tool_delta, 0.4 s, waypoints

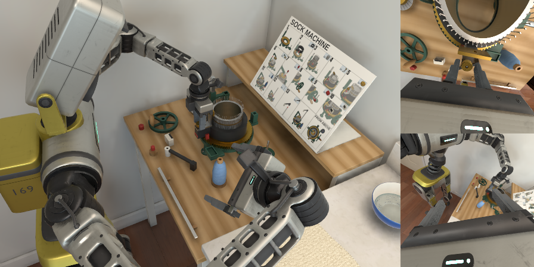R 49 592 497, -55 48 68, 48 -49 73, 110. L -5 897 986, -1 100 -1, 43 0 -90, 34. Base. Camera 1061, 0 69 72, 100 0 0

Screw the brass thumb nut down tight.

R500500500 L500500500500501405500 B500500500
